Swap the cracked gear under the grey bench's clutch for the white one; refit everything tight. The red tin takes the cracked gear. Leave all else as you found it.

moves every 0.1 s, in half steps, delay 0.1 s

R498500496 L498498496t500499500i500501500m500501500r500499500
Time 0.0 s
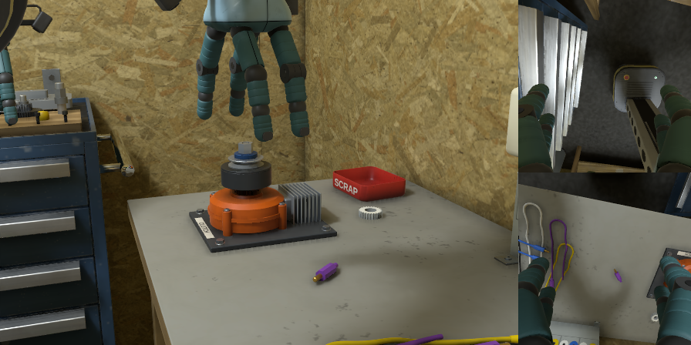C516 R498527395500600500454500589111t519434631i519566631m481566631r481434631e452497339 L410533453500600500546500411112t519566631i519434631m481434631r481566631e339503464

R494500492 Lt500488500i500512500m500512500r500488500
R484500488
R476500484 L500498498t500489500i500511500m500511500r500489500
R472498480e507462450 Lt500489500i500511500m500511500r500489500
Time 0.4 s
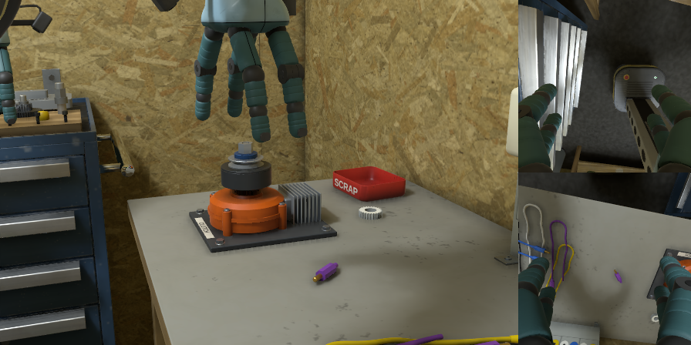C516 R497527394500600500454500589111t519434631i519566631m481566631r481434631e452495337 L410533453500600500546500411095t519555631i519444631m481444631r481556631e339503464

R476498482e507476462 Lt500489500i500511500m500511500r500489500
R484498488 Lt500489500i500511500m500511500r500489500
Lt500489500i500511500m500511500r500489500
Lt500489500i500511500m500511500r500489500
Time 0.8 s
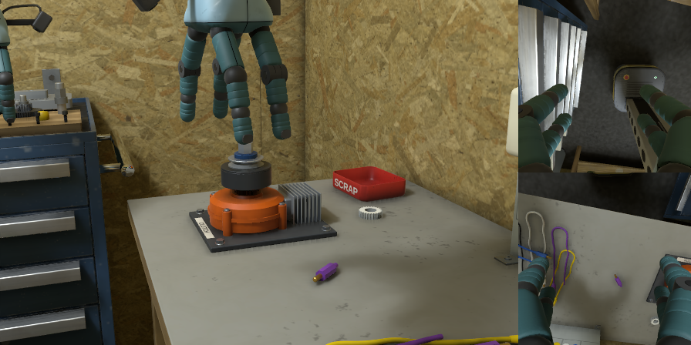C516 R494527393500600500454500589111t519434631i519566631m481566631r481434631e453490330 L410533453500600500546500411069t519541631i519457631m481457631r481543631e339503464

Lt500489500i500511500m500511500r500489500
Lt500495500i500511500m500511500r500489500
Lt500495500i500505500m500505500r500495500
Li500505500m500505500r500495500
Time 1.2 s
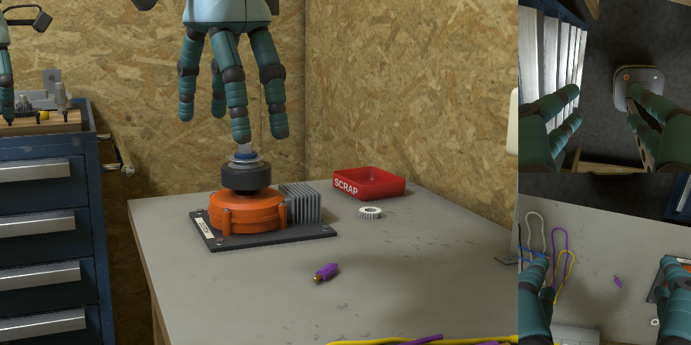C516 R494527393500600500454500589111t519434631i519566631m481566631r481434631e453490330 L410533453500600500546500411049t519532631i519467632m481467632r481533632e339503464

R498500494 L498498494t500492498i500509498m500509498r500491498
Lt500482495i500526492m500526492r500474492
Lt500500499i500501500m500501500r500499500
R498498494 Lt500505501
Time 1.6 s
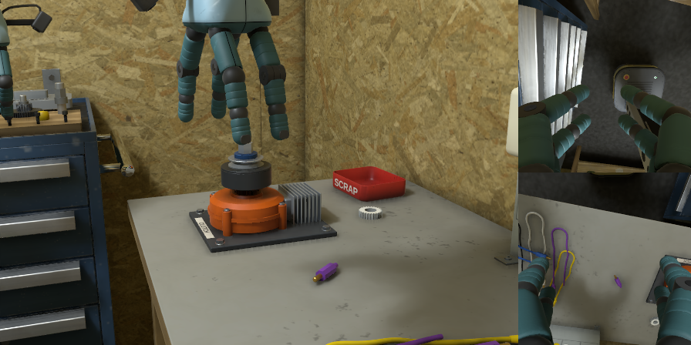C516 R493527392500600500454500589111t519434631i519566631m481566631r481434631e453489329 L410533453500600500546500411022t519520629i519482629m481482629r481518629e339503464

hold
Li500493501m500493501r500507501
hold
hold
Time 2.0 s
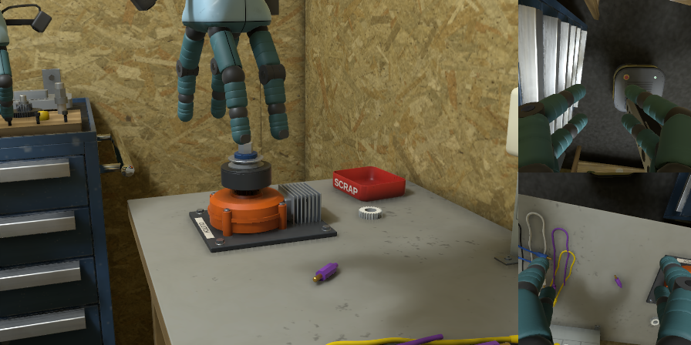C516 R493527392500600500454500589111t519434631i519566631m481566631r481434631e453489329 L410533453500600500546500411040t519529631i519472631m481472631r481528631e339503464

B506504495
B515509487
B526515478
B536521471
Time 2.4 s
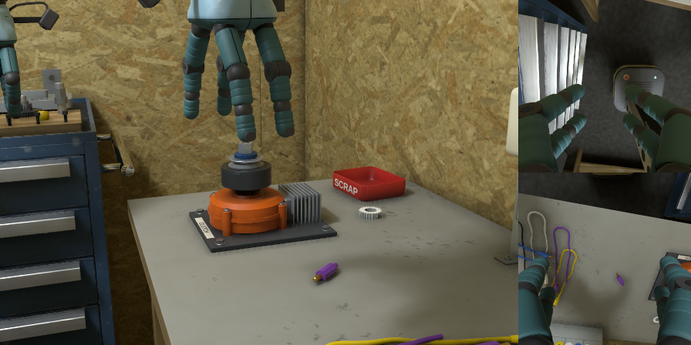C516 R496526392500600500456500590111t519434631i519566631m481566631r481434631e455489330 L414532455500600500544500410041t519529631i519471631m481471631r481529631e342503467

B544526464
B551529458
B555531454
B558533452
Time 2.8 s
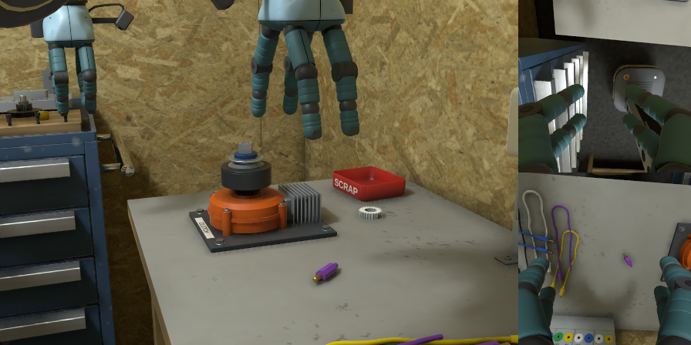C516 R513527397500600500466500594111t519434631i519566631m481566631r481434631e464490338 L439533468500600500534500406041t519529631i519471631m481471631r481529631e366503485

B559533452
B558532453
B554530456
B548528460
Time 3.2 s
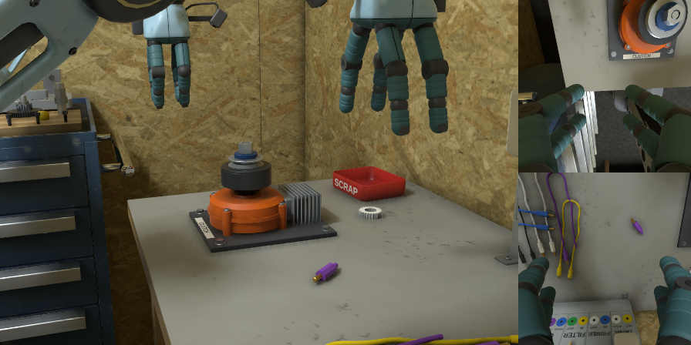C516 R536527399500600500479500598111t519434631i519566631m481566631r481434631e478489347 L471533479500600500521500402041t519529631i519471631m481471631r481529631e401503507

B541524465
B533519472
B523513481
B512507490
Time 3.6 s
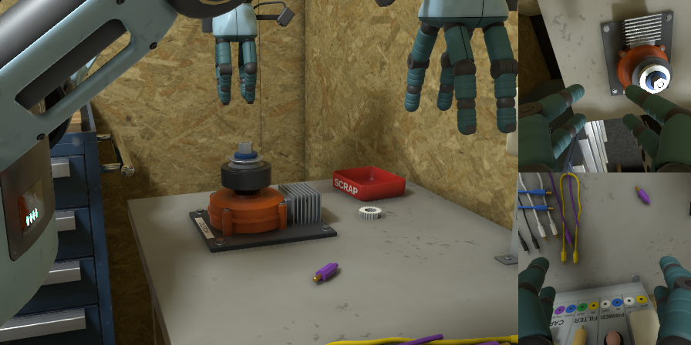C516 R550527398500600500489500599111t519434631i519566631m481566631r481434631e489489352 L494533484500600500512500401041t519529631i519471631m481471631r481529631e429503519

hold
hold
hold
hold
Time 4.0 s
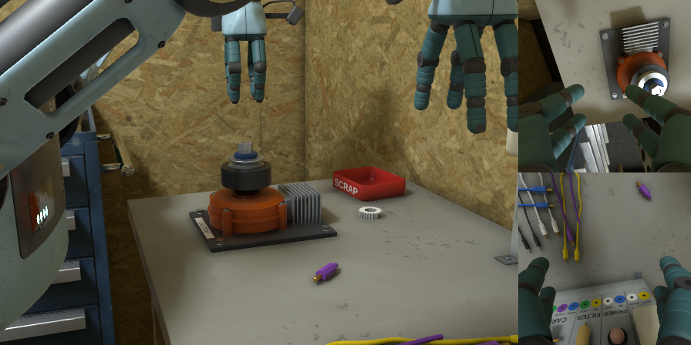C516 R551526397500600500490500599111t519434631i519566631m481566631r481434631e491489353 L496532484500600500510500401041t519529631i519471631m481471631r481529631e434503521

hold
hold
hold
R496498496
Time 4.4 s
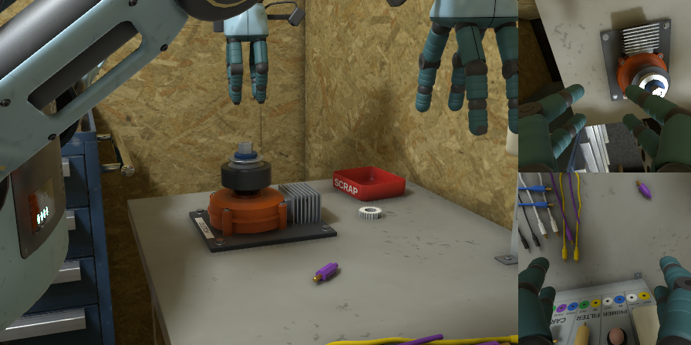C516 R552527397500600500490500599111t519434631i519566631m481566631r481434631e491489353 L496533484500600500511500401041t519529631i519471631m481471631r481529631e434503521

hold
hold
hold
L498500494500514500500
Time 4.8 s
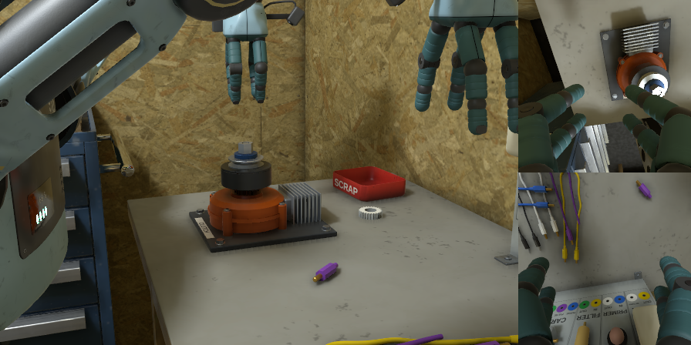C516 R552527397500600500490500599111t519434631i519566631m481566631r481434631e491489353 L496533484500600500511500401041t519529631i519471631m481471631r481529631e434503521

L498500488500530500500e514510502
L500502478500558500500e524516504
L500506470500582500500
L501508462500610500500
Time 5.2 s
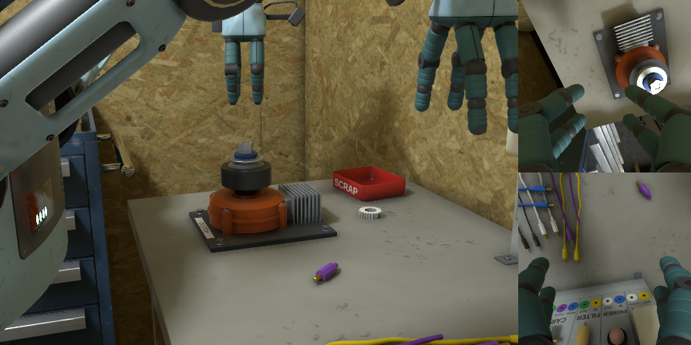C516 R552527397500600500490500599111t519434631i519566631m481566631r481434631e491489353 L496533482500600500491500400041t519529631i519471631m481471631r481529631e436504521

L501510456500628500500
L501510452500640500500e524492492
L501510450500646500500e520486490
L501510450498646500500e520486490
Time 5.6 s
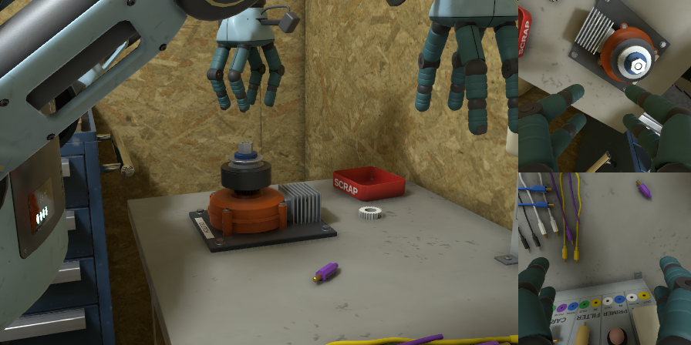C516 R552527397500600500490500599111t519434631i519566631m481566631r481434631e491489353 L497535476500600500429500430041t519529631i519471631m481471631r481529631e440505521

L501510452498644500500e524490490
L501514456498628500500e524494492
L499520464500606500500
L500532474500570500500
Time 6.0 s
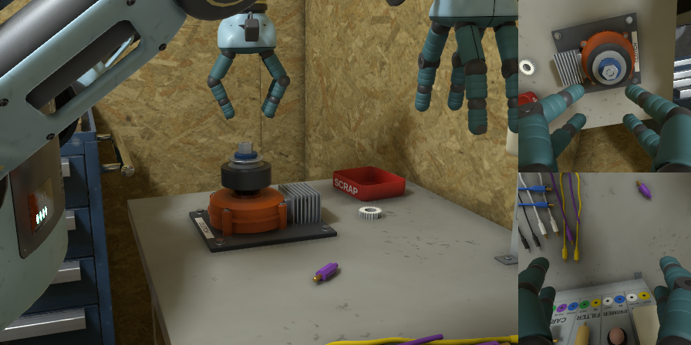C516 R552527397500600500490500599111t519434631i519566631m481566631r481434631e491489353 L497537469500600500400500499041t519529631i519471631m481471631r481529631e443503519

L498544486500540500500
L498550494
L498546496
L498532498
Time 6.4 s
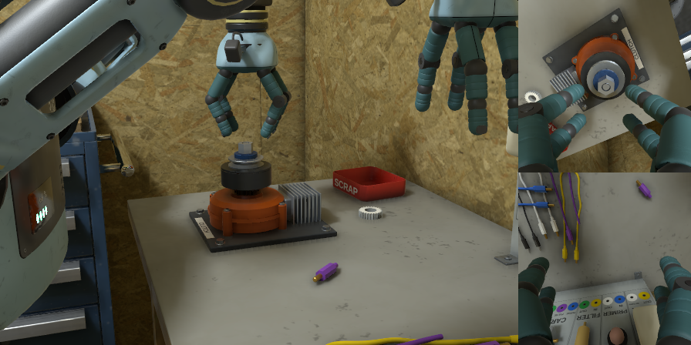C516 R552527397500600500490500599111t519434631i519566631m481566631r481434631e491489353 L497544466500600500403500523041t519529631i519471631m481471631r481529631e445504519

hold
hold
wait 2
L498500498t500489500i500512500m500512500r500488500
L498502500
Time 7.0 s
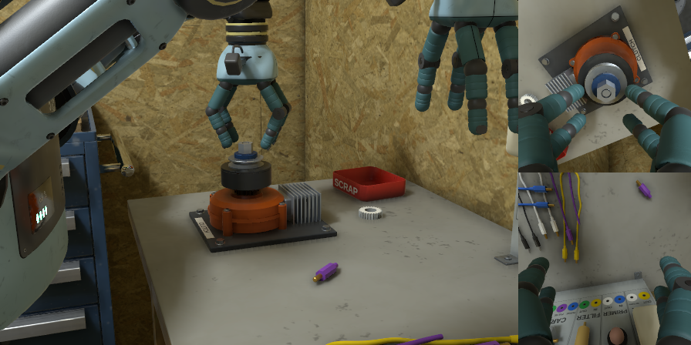C516 R552527397500600500490500599111t519434631i519566631m481566631r481434631e491489353 L497547466500600500403500523041t519529631i519471631m481471631r481529631e445506520

Lt500489500i500512500m500512500r500488500
L496504500500498500500t500491500i500509500m500509500r500491500
L496504500t500489497i500517494m500517494r500484494
Lt500477488i500534479m500534479r500466479
